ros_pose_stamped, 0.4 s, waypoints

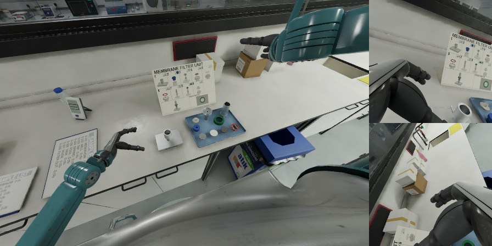R 444 -398 488, 95 9 -30, -4 -92 -38, 96, tips 15 -12 123, 21 106 124, 4 106 125. L 435 81 173, 17 -85 -50, -98 -19 0, 96, tips 15 12 123, 21 -106 124, 4 -106 125. Base. Camera 92 -25 653, 59 -20 -78, -33 -95 0
right_pose: {position: {x: 0.4436, y: -0.3979, z: 0.4881}, orientation: {x: -0.797, y: 0.129, z: -0.572, w: 0.148}}
right_gripper: {position: 0.0960}
right_thumb: {thumb_x: 0.0150, thumb_y: -0.0120, thumb_z: 0.1231}
right_index: {index_x: 0.0212, index_y: 0.1056, index_z: 0.1243}
right_middle: {middle_x: 0.0040, middle_y: 0.1063, middle_z: 0.1253}
left_pose: {position: {x: 0.4350, y: 0.0807, z: 0.1732}, orientation: {x: 0.669, y: -0.549, z: 0.387, w: 0.319}}
left_gripper: {position: 0.0960}
left_thumb: {thumb_x: 0.0152, thumb_y: 0.0119, thumb_z: 0.1231}
left_index: {index_x: 0.0212, index_y: -0.1057, index_z: 0.1242}
left_middle: {middle_x: 0.0041, middle_y: -0.1062, middle_z: 0.1253}
base: {forward: 0.0000, left: 0.0000, turn_left: 0.000}

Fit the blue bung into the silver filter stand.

right_pose: {position: {x: 0.4389, y: -0.3740, z: 0.4357}, orientation: {x: -0.784, y: 0.235, z: -0.502, w: 0.280}}
left_pose: {position: {x: 0.4351, y: 0.0806, z: 0.1735}, orientation: {x: 0.669, y: -0.549, z: 0.387, w: 0.318}}
left_thumb: {thumb_x: 0.0151, thumb_y: 0.0119, thumb_z: 0.1231}
left_index: {index_x: 0.0212, index_y: -0.1056, index_z: 0.1243}
left_middle: {middle_x: 0.0040, middle_y: -0.1061, middle_z: 0.1253}
